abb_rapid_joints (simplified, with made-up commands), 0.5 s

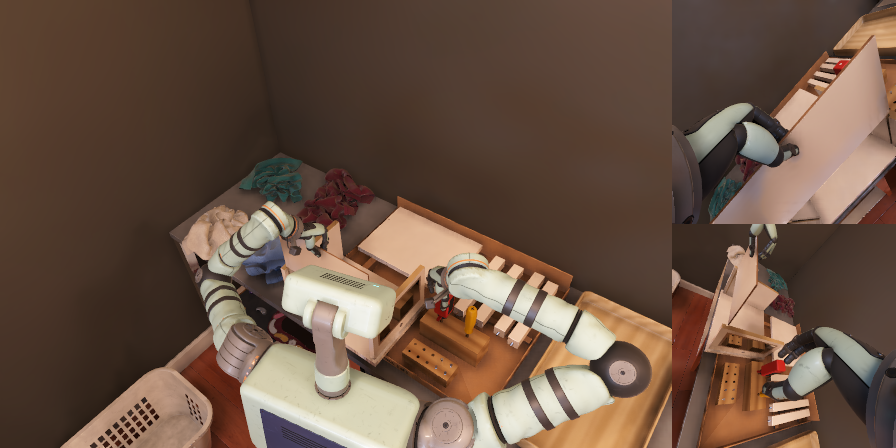R joints 119 82 -67 134 129 -80 67, 348 -106 421, 0 0 -100, 75 66 0, 40, tips 13 13 104, 18 66 106, 3 66 106. L joints 53 63 3 131 130 -132 88, 409 231 377, 3 -9 -100, -92 38 -6, 0, tips 15 -32 104, 18 -43 105, 5 -41 103. Torso joints 234. Base. Camera -373 -312 1373, 62 38 -69, 45 -89 -9
T_ROB_R: MoveAbsJ [119.4,82.2,-66.8,133.9,129.3,-80.0,67.3], v10, fine, tool0;
T_ROB_R: g_MoveTo 40.3;
T_ROB_R: Set_thumb [12.7,13.0,104.4];
T_ROB_R: Set_index [17.7,65.9,105.7];
T_ROB_R: Set_middle [3.3,65.8,105.6];
T_ROB_L: MoveAbsJ [53.3,62.6,3.5,130.6,130.1,-132.1,87.7], v10, fine, tool0;
T_ROB_L: g_MoveTo 0.0;
T_ROB_L: Set_thumb [14.7,-31.6,103.6];
T_ROB_L: Set_index [17.7,-42.6,104.9];
T_ROB_L: Set_middle [5.4,-41.2,102.7];
Set_torso [234.2];
Set_base [0.0,0.0,0.0];

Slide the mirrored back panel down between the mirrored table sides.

T_ROB_R: g_MoveTo 40.6;
T_ROB_R: Set_thumb [12.7,12.5,104.4];
T_ROB_R: Set_index [17.7,66.3,105.2];
T_ROB_R: Set_middle [2.7,66.1,104.8];
T_ROB_L: MoveAbsJ [53.1,62.6,3.5,130.7,130.0,-132.0,87.7], v10, fine, tool0;
T_ROB_L: Set_thumb [15.7,-55.6,92.6];
T_ROB_L: Set_index [16.0,-26.3,96.5];
T_ROB_L: Set_middle [3.9,-31.9,96.3];
Set_base [-0.2,-0.1,0.0];
